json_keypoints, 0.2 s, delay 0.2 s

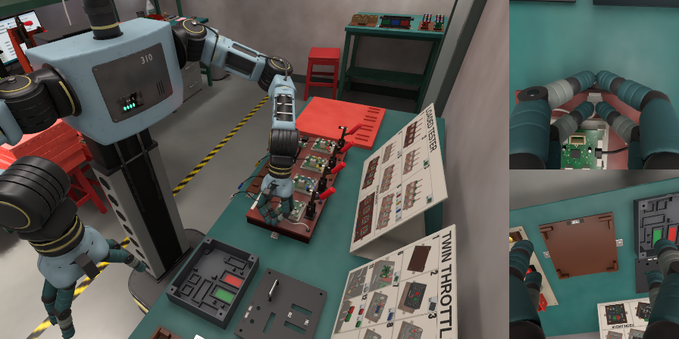R 418 -360 258, 0 0 -100, 0 100 0, 112, tips 19 -66 131, 19 66 131, -19 66 131, -19 -66 131. L 483 59 74, 6 -30 -95, -98 -19 -1, 0, tips 19 9 129, 19 -7 129, -19 -8 131, -19 9 131. Base. Camera 787 -400 707, -48 60 -64, 81 59 -5
{"right": {"points": [418.0, -360.1, 377.8, 417.7, -425.7, 257.7, 417.7, -294.0, 257.9], "thumb": [18.6, -65.8, 131.2], "index": [18.6, 65.7, 131.2], "middle": [-18.6, 65.7, 131.2], "ring": [-18.6, -65.7, 131.2]}, "left": {"points": [475.0, 94.9, 188.3, 472.9, 57.0, 74.1, 492.5, 60.8, 74.2], "thumb": [18.6, 9.0, 129.5], "index": [18.6, -6.9, 128.8], "middle": [-18.6, -7.5, 131.2], "ring": [-18.6, 9.3, 131.1]}, "base": [0.0, 0.0, 0.000]}

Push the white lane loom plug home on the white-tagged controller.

{"right": {"points": [418.1, -360.1, 377.7, 417.8, -425.8, 257.6, 417.8, -294.1, 257.7]}, "left": {"points": [467.2, 99.6, 181.3, 479.3, 56.5, 69.5, 496.9, 66.1, 69.5], "thumb": [18.6, -8.0, 119.7], "index": [18.6, 17.2, 113.2], "middle": [-18.6, 21.6, 111.1], "ring": [-18.6, -19.8, 112.1]}}
